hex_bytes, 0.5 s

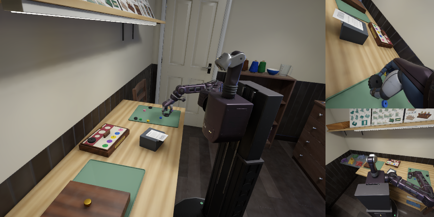R 76 578 1211, 0 100 0, -93 0 -36, 21, tips 13 16 104, 13 61 105, 5 37 56, -8 34 51, -17 33 46. Base. Camera 669, 3 41 91, 100 -8 0

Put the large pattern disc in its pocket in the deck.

8F0DCE781800800800ED280080080080080080080080D7EF80280A7DB7F280D7E9800800800
